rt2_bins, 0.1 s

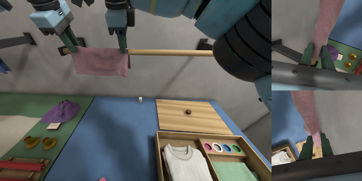R 587 46 399, 36 -1 -93, 93 -6 36, 20. L 599 240 398, 37 -2 -93, -93 5 -37, 21. Base. Head 0 38. Camera 214 0 481, 79 0 -61, 0 -100 0

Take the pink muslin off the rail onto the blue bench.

0 128 127 129 128 128 128 216 127 128 129 128 128 128 212 128 128 128 128 128
